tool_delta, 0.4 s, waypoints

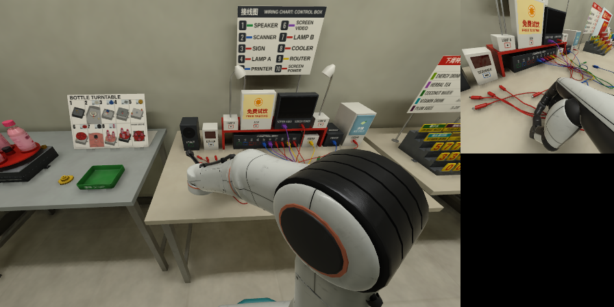R -54 593 583, -27 86 43, 83 -1 55, 0, tips 24 55 155, 27 73 157, 9 64 89, -15 61 80, -31 59 72. Base. Head -3 37. Camera 622, 0 60 80, 100 0 0

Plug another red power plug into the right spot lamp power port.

R490496516500500501501t502510495i502490494m500499501r500501500l501500501 B500500500
